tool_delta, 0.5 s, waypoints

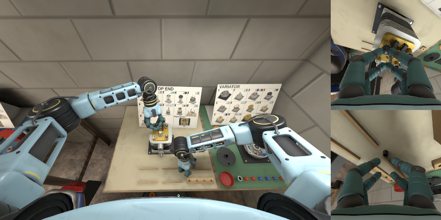R 129 679 126, 28 94 -20, 58 0 82, 21, tips 18 -19 131, 19 19 131, -19 18 131, -19 -19 131. L -52 503 288, 11 94 -33, 92 3 38, 8, tips 19 12 130, 19 -12 130, -19 -6 128, -19 6 128. Base. Head 0 52. Camera 1527, 0 79 62, 100 0 0

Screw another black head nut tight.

R500500500500500500499i500500500m500500500r500501500 L500494499517502547499t500501500i500499500m500498500r500501500 B500500500
